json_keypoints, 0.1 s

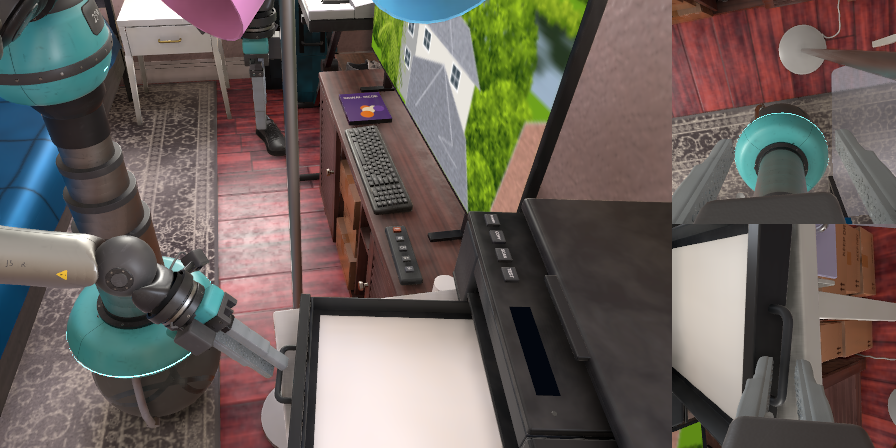R 343 -479 37, 69 -16 -71, -70 10 -70, 17. L 337 -40 173, 0 0 -100, 0 -100 0, 80. Camera 374 -868 625, 9 74 -66, 99 -10 3
{"right": {"points": [261.0, -459.6, 122.4, 356.5, -480.8, 50.5, 330.4, -477.3, 24.4]}, "left": {"points": [337.2, -39.5, 292.9, 337.2, -89.5, 172.9, 337.1, 10.5, 172.9]}}

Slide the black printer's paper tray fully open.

{"right": {"points": [244.4, -456.9, 146.0, 353.8, -480.3, 88.9, 302.6, -473.5, 35.9]}, "left": {"points": [337.1, -39.5, 293.0, 337.0, -89.5, 173.0, 337.0, 10.5, 173.0]}}
